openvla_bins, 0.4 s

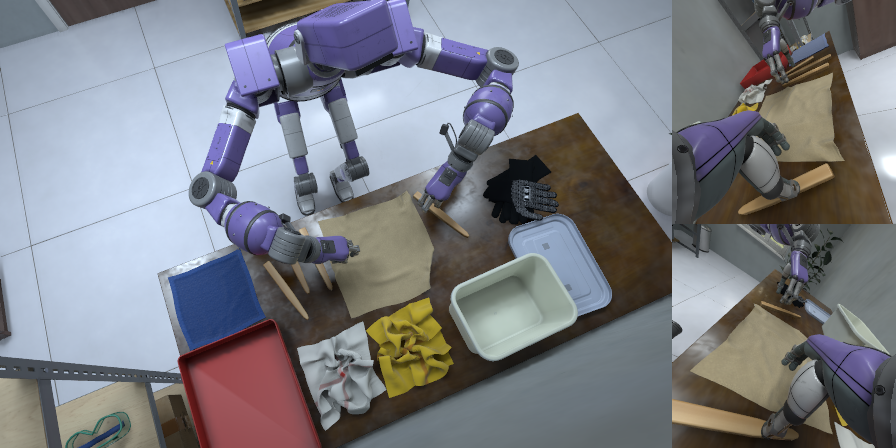R -7 83 1174, 2 35 94, 98 -20 5, 86, tips 15 -4 125, 24 98 126, 7 97 125, -10 40 66. L 267 -75 1232, -2 37 93, 61 -73 30, 47, tips 15 -16 124, 24 -77 126, 6 -77 125, -10 -40 66. Base. Camera 1200, 0 -35 -94

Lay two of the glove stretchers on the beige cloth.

85 126 135 127 117 100 255 128 125 128 128 130 128 128 131 128 128 128 128 146 137 130 128 133 138 120 128 127 128 128 129 128 128 129 128 128 128 128 128 128 128
